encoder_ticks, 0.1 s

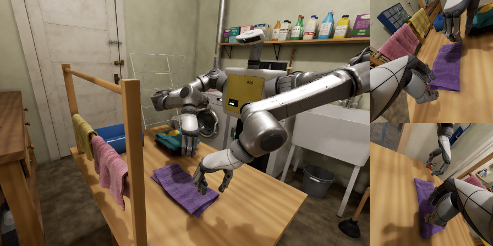R joints 64 31 -61 118 46 -76 42, 580 71 903, 7 -2 -100, 64 77 3, 32, tips 15 26 134, 25 75 136, 7 75 135, -11 75 131. L joints 97 70 -108 102 122 -31 -21, 661 260 892, -9 -3 -100, -59 80 2, 32, tips 15 -26 134, 25 -74 135, 6 -75 135, -12 -75 131. Torso joints 637. Base. Camera 1026 521 1252, -63 -69 -34, -75 66 4
2778,2400,1351,3390,2568,1179,2530,32,15,26,134,25,75,136,7,75,135,-11,75,131,3148,2842,823,3204,3441,1694,1813,32,15,-26,134,25,-74,135,6,-75,135,-12,-75,131,637,0,0,2048

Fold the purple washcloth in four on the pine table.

2793,2381,1343,3351,2602,1233,2443,32,15,26,134,25,75,135,6,75,135,-11,75,131,3084,2812,927,3103,3520,1576,1663,32,15,-26,134,25,-74,135,6,-74,135,-12,-75,131,637,0,0,2048
